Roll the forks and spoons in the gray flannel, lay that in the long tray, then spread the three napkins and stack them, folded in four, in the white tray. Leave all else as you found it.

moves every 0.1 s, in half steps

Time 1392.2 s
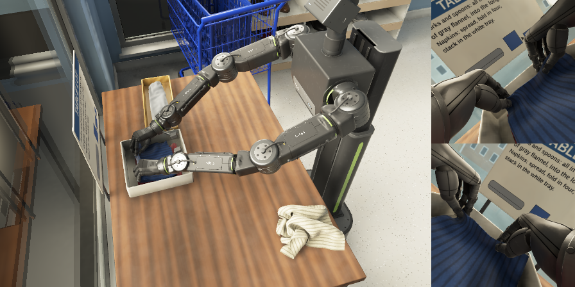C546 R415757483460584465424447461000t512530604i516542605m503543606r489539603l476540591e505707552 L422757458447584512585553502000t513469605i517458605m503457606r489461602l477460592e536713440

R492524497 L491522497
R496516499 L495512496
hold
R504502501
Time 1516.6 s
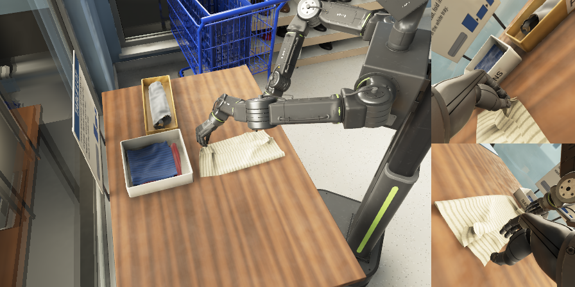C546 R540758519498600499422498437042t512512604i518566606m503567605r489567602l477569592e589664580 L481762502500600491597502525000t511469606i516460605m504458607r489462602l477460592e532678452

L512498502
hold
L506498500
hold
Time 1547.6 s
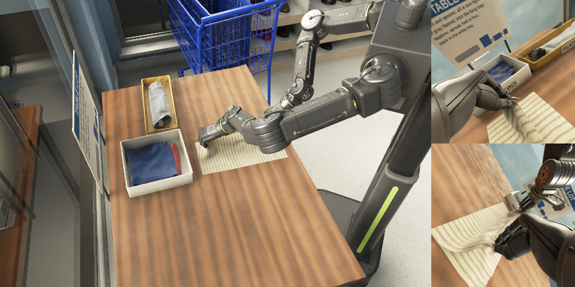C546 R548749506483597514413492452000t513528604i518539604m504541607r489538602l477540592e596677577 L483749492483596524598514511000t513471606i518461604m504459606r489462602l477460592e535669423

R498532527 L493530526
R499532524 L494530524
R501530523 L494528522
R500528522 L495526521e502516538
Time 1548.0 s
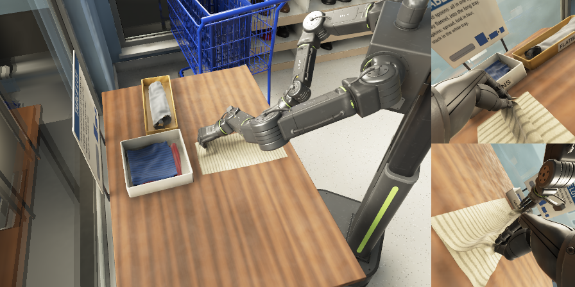C546 R547754510483597514413492452000t512528604i518539604m504541607r489538602l477540592e598679579 L482754496483596524598514511000t513471606i518461604m504459606r489462602l477460592e535673429

R500526522 L494524517
R499526520 L496524517
R501526519499500498500 L496524517
R499526520497500497500 L494524517
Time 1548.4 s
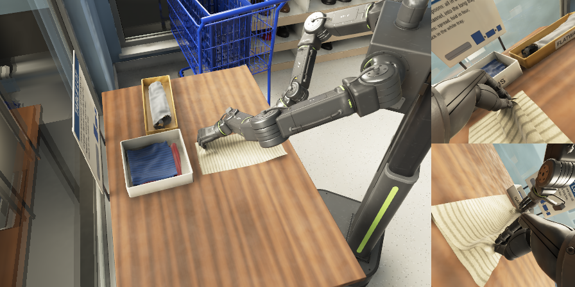C546 R546758514483598514413492452000t512528604i518539604m504541607r489538602l477540592e600680579 L481758499483596524598514511000t513471606i518461604m504459606r489462602l477460592e536676434

R499524520496500495500e502498506 L495522519
R498524522493500492500 L494522517
R500522522493500492500 L495520519
R498522522490500491500 L496520517
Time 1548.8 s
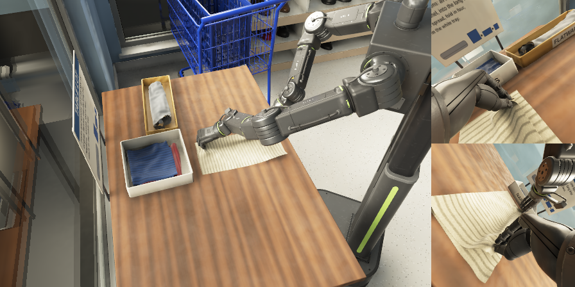C546 R545762517487599510412493452000t512528604i518539604m504541607r489538602l477540592e600680580 L480762503483596524598514511000t513471606i518461604m504460606r489462602l477460592e537679439

R499522520492500490500 L496520517
R499522520492498490500 L496520517
R500518517493498492500 L495516515
R500514515493500494500 L495512510
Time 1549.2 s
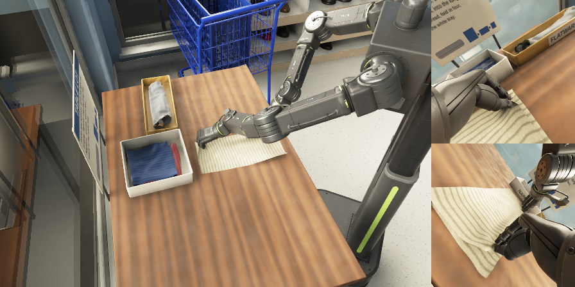C546 R544766520491599505412495452000t513528604i518539604m504541607r489538602l477540592e601680581 L480766506483596524598514511000t513471606i518461604m504460606r489462602l477460592e539682444

L498508505
hold
hold
L499498498
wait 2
Rt502514495i499493497m500494496r500503500l499503500 Lt501477492i498507497m500503498r500497501l499498501
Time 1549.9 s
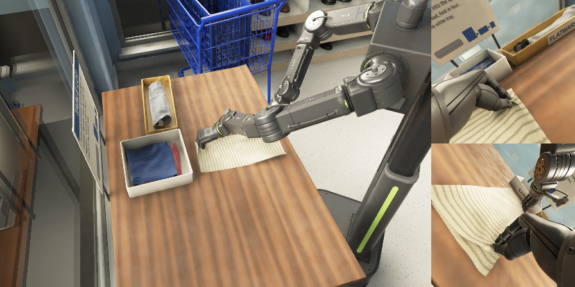C546 R544766520492600504412495453000t513528604i518539604m504541607r489538602l477540592e601680582 L479767506483596524598515511000t513471606i518461604m504460606r489462602l477460592e539683445

Rt501501499i500508501m499509500r499513502l497511502 Lt500494497i500493501m499491500r499489502l497487502
Rt500486501i500525503m499523500r499524501l498525501 Lt500512499i501476503m499480501r499475502l498477501
Rt500479501i499529501m500528500r499526500l500526500 Lt500520499i500474501m500472501r499475501l500476500
Rt500480501i499520499m500520498r501518499 Lt500521499i499480499m500480499r501484499
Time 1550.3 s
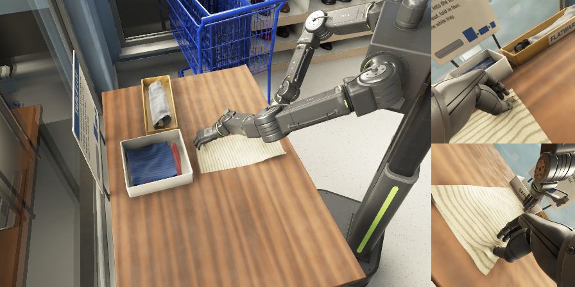C546 R544766520492600504412495453030t513518605i519559607m503561607r488560604l474561594e601680582 L479766506483596524598515511024t513479605i519442607m503441607r488441604l475439594e539683445

Rt500490500i499512498l501510498 Lt500512499i499489498r501492498l501491499
Ri499505499r501506499l502506499 Li500496499r501495499l502495499
Ri500503500 Lt500501500
Lr500498500
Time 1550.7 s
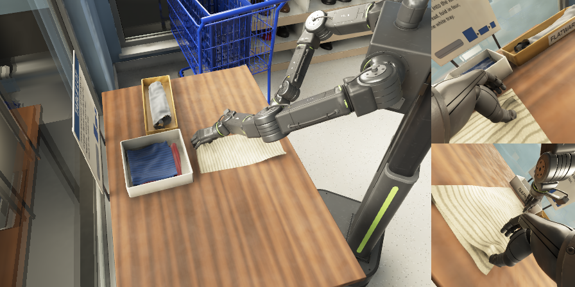C546 R544766520492600504412495453050t513508604i517570605m503571605r489570602l477573592e601680582 L479767506483596524598515511046t513490604i518432605m503431605r489432603l477430592e539683445

hold
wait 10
R502494499 L502494499
R502490499 L502488499
R502480499 L502478499
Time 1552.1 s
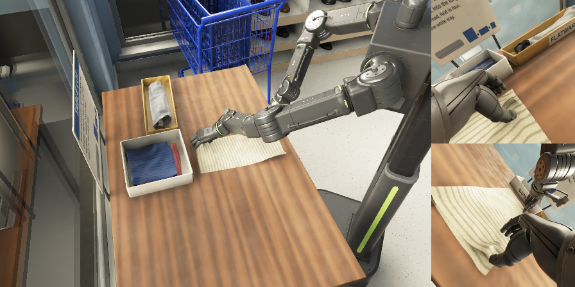C546 R544765520492600504412495453050t513508604i518571605m503571605r489571602l477573592e601680582 L479766506483596524598515511046t513490604i518432605m503431605r489431602l477429592e539682445

R503476501 L504472500e489480494
R503470501 L504470499
R503468501 L504468499
R502466499 L504466499
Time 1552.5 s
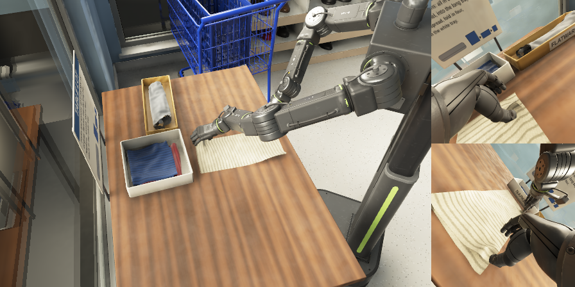C546 R544761521492600504412495453050t513508604i518571605m503571605r489571602l477573592e601677583 L479761506483596524598515511046t513490604i518432605m503431605r489431602l477429592e537679443

R502464499 L506462500
R501458502e491466510 L508458499
R501454504e489460511 L512454497
R500452504 L512452497
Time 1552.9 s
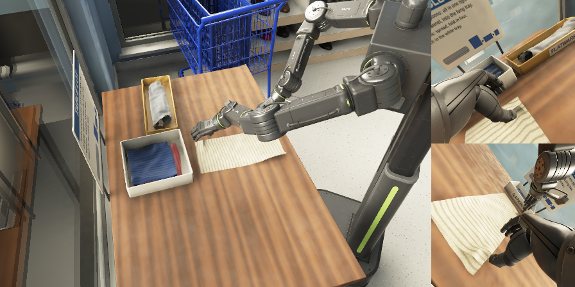C546 R544754521492600504412495453050t513508604i518571605m503571605r489571602l477573592e600672585 L480754506483596524598515511046t513490604i518432605m503431605r489431602l477429592e535675440

R501454504 L512452497
R501460504 L512460497
R501468504 L510466498
R501480502
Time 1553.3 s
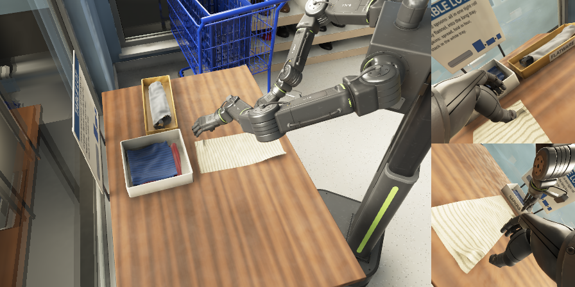C546 R544748522492600504412495453050t513508604i518571605m503571605r489571602l477573592e599667587 L482748505483596524598515511046t513490604i518432605m503431605r489431602l477429592e534672436

hold
L503496501
hold
hold
B500499503
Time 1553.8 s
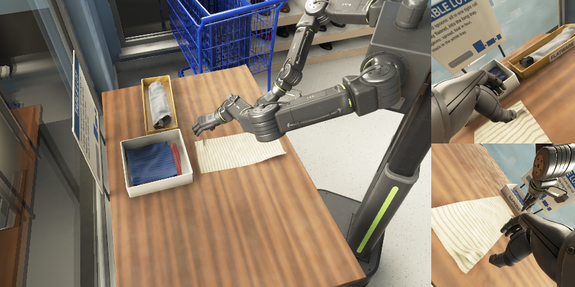C546 R544747521492600504412495453050t513508604i518571605m503571605r489571602l477573592e599666588 L482747506483596524598515511046t513490604i518432605m503431605r489431602l477429592e534671435

B502495511
B504489524
B507482538
B509477550
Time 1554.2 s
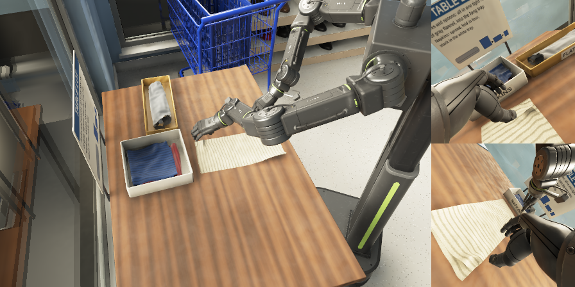C546 R541747519492600504416495446050t513508604i518571605m503571605r489571602l477573592e593666589 L481747498481596522597515519046t513490604i518432605m503431605r489431602l477429592e537671433

B512473560
B513469569
B515466575
B515465579
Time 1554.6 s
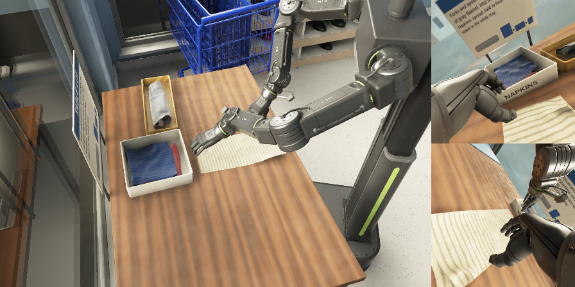C546 R536747512492600502429495430050t513508604i518571605m503571605r489571602l477573592e573666591 L480747479477596518591515538046t513490604i518432605m503431605r489431602l477429592e548671427

B516464580
B516464579
B515466576
B513469571
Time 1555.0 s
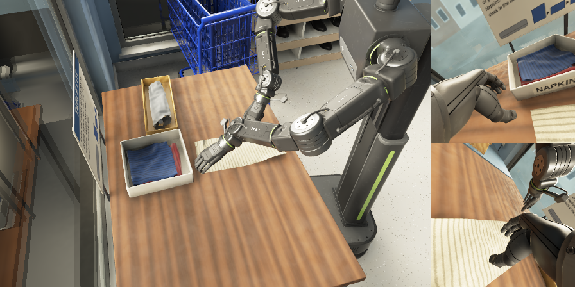C546 R531747503491600500446495416050t513508604i518571605m503571605r489571602l477573592e550666588 L484747459474596512581515557046t513490604i518432605m503431605r489431602l477429592e562671422

B512472563
B510476553
B508481541
B505487528
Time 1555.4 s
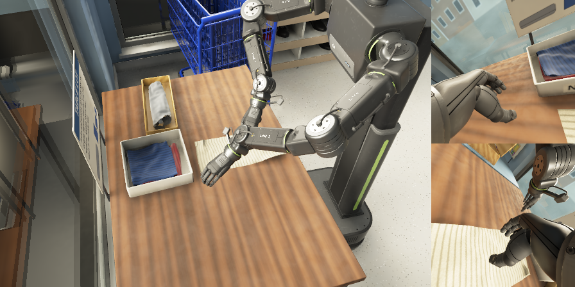C546 R529747496492600499458495409050t513508604i518571605m503571605r489571602l477573592e535666582 L489747446472596509572515568046t513490604i518432605m503431605r489431602l477429592e573671421

B503493515
hold
hold
hold
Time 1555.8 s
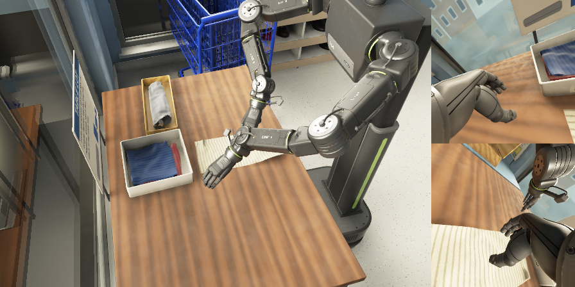C546 R529747495491600499460495409050t513508604i518571605m503571605r489571602l477573592e532666581 L490747444472596508570515569046t513490604i518432605m503431605r489431602l477429592e574671421

hold
hold
R499498504500502500500 L505498506500502500500t500502500i500498500m500498500r500498500l500498500
R498498506498504499500 L508498509500506500500
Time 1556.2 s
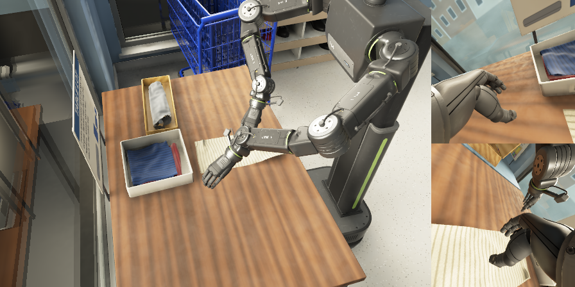C546 R529747495492600499459495409050t513508604i518571605m503571605r489571602l477573592e532666581 L490747445472596508571515569048t513491604i518431605m503430605r489430602l477428592e574671421

R495498511499510498500 L514498517499512498500
R491500516497514497500 L520498525499518496500
R487500523497518497500 L525498535497522495500
R484500527497520497500 L530498540497526495500
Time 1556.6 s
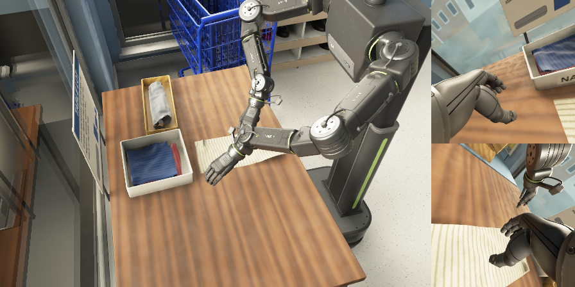C546 R527747498493600498452495412050t513508604i518571605m503571605r489571602l477573592e533667584 L493747449475596510578514561049t513492604i518430605m503429605r489429602l477427592e575670420

R481498528497522495500 L531498543498528493500
R482498526497524495500 L533498543498530493500
R484498527495524494500 L531498543500530494500
R484498527495524496500 L533498543500530494500e500486494
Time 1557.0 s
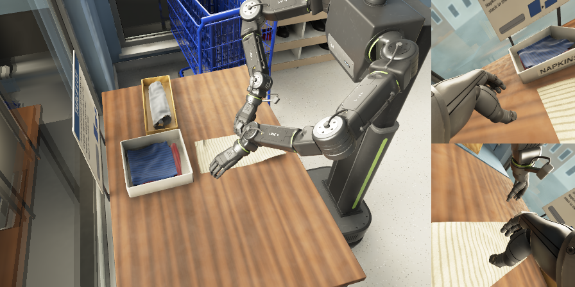C546 R524747502496600496441495420050t513508604i518571605m503571605r489571602l477573592e534669589 L498747456480597513587512547050t513492604i518430605m503429605r489429602l477427592e576669418

R481498528495524496500 L531498543500530494500
R481500528497524497500 L533500543498530493500
R482500526497522495500 L531500543498528493500
R484502525497522495500 L532502541498526493500
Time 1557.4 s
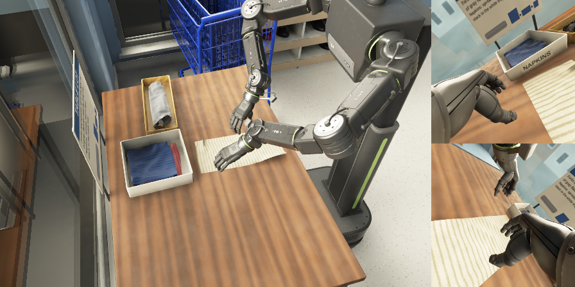C546 R521747507498600495430495428050t513508604i518571605m503571605r489571602l477573592e536670593 L504747463486598514594509532050t513492604i518430605m503429605r489429602l477427592e577667417

R486504519495522494500e505504512 L530504538499524496500
R487508515495520496500 L531506536499520496500
R490510512495520496500 L531508536499518498500
R491510510497518497500 L531510536499516498500
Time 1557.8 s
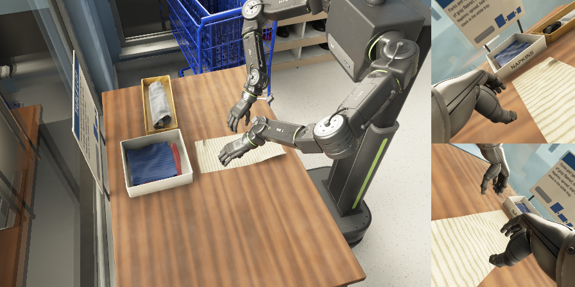C546 R519748509500600492422495438050t513508604i518571605m503571605r489571602l477573592e537671595 L509748469490598515598507520050t513492604i518430605m503429605r489429602l477427592e577667417

R491512508497518497500 L530512534499514498500
R491512508495518496500 L530512534499514498500e493504508
R491512508495518496500 L530512532499514498500e491502510
R491512508495518496500 L530512532499514498500
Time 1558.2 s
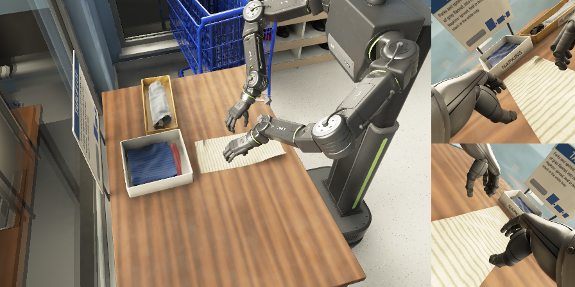C546 R517751510501599489416495446050t513508604i518571605m503571605r489571602l477573592e538674595 L514751475493599514599506512050t513492604i518430605m503429605r489429602l477427592e576668418

R491512508497518497500 L532512532499514498500
R491512508495516496500 L530512534499514498500
R494512507497516497500 L528512531499512498500
R494510507497514497500 L525510528499512498500
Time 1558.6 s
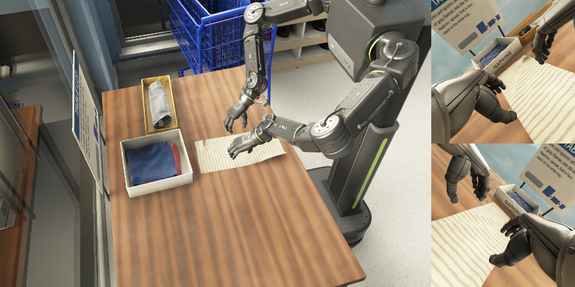C546 R515753511502599487411496454050t513508604i518571605m503571605r489571602l477573592e540677596 L518753480495599514600504505050t513492604i518430605m503429605r489429602l477427592e575669419

R496506505496512499500 L519508520
R497504503 L515504513498506499500
R499502502498504499500 L508502507
L505500504500502500500
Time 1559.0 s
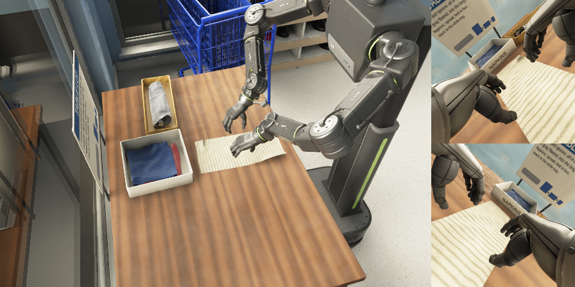C546 R514754512502599485409496458050t513508604i518571605m503571605r489571602l477573592e540678596 L520754482496599513600504501050t513492604i518430605m503429605r489429602l477427592e575670420

R502500501
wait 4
L502498499
hold
hold
R502498501
hold
hold
R502502501 L502502501
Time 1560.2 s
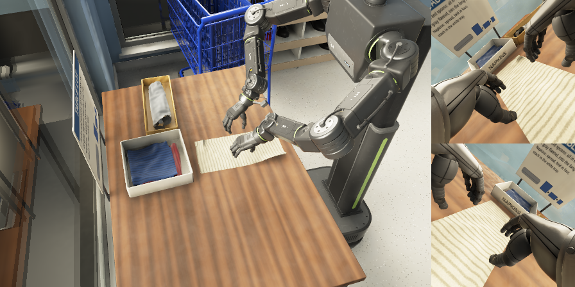C546 R514754512503599485409496459050t513508604i518571605m503571605r489571602l477573592e540678596 L521754482496599514600504501050t513492604i518430605m503429605r489429602l477427592e575670419

R502504501 L502506501
R502510499 L502510501
R502514499 L501516502
R502520499 L501520502
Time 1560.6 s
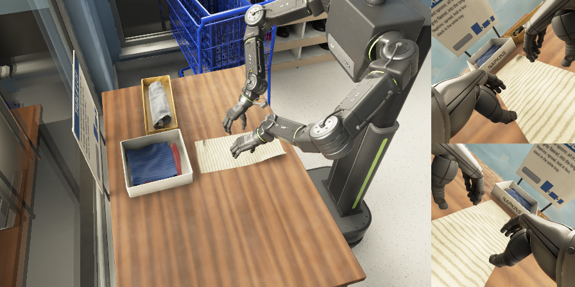C546 R514755512503599485409496459050t513508604i518571605m503571605r489571602l477573592e541679596 L520755482496599514600504501050t513492604i518430605m503429605r489429602l477427592e575671420

R503524497 L503524503
R503526497e500510485 L503526503
R501528496 L503528503
R502526499 L501526504e493514517
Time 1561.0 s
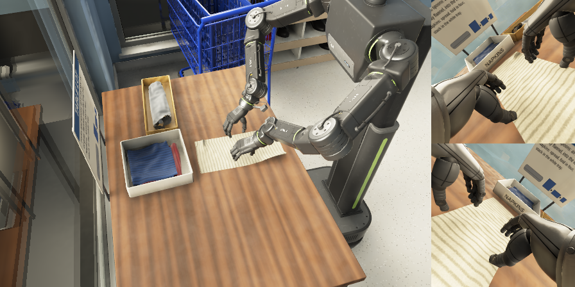C546 R515760511503599485409496459050t513508604i518571605m503571605r489571602l477573592e541681594 L521760482496599514600504501050t513492604i518430605m503429605r489429602l477427592e576675421

R502526499 L501524502
R502522499 L501522502
R502520499 L501520502
R501516498 L501518502
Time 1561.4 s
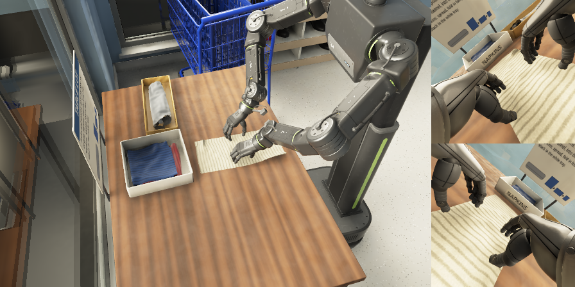C546 R515764511503599485409496459050t513508604i518571605m503571605r489571602l477573592e542683592 L521764483496599514600504501050t513492604i518430605m503429605r489429602l477427592e575677423

R502516499 L501516502
R502516499 L501516502
R502516499 L501514502
R502514501 L502512501
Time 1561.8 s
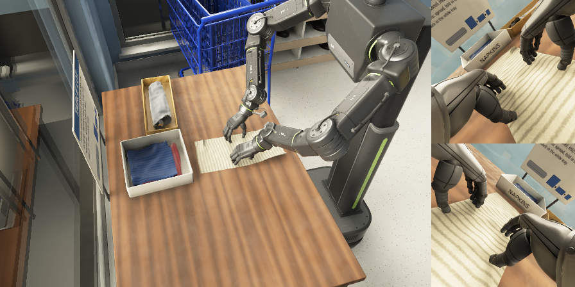C546 R515767510503599485409496459050t513508604i518571605m503571605r489571602l477573592e543685591 L520767483496599514600504501050t513492604i518430605m503429605r489429602l477427592e575679425

R502512501 L504512501
R502508501
R502506501 L501506502
hold
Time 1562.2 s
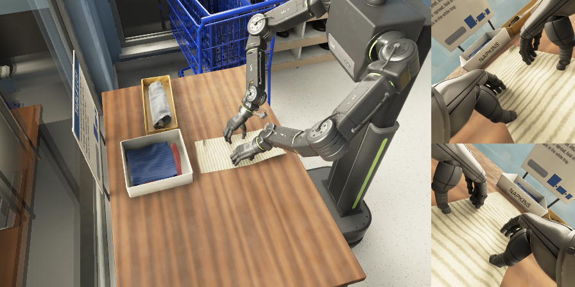C546 R515768510503599485409496459050t513508604i518571605m503571605r489571602l477573592e543686590 L521768483496599514600504501049t512491604i518430605m503429605r489429602l477427592e576680425

L500506500
hold
R502506501
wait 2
Rt500506500i500495500m500495500r500495500l500497500 Lt500494500i500505500m500505500r500505500l500503500
